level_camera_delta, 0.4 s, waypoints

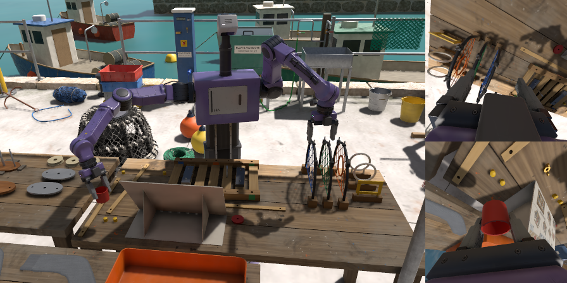R -494 856 1189, 32 90 -28, 65 0 76, 55. L 455 686 1326, 0 100 0, -99 0 -12, 94. Base. Camera 1033, -1 46 89, 100 2 0

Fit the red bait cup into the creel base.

R560500559501441500490 L500500500 B500500500
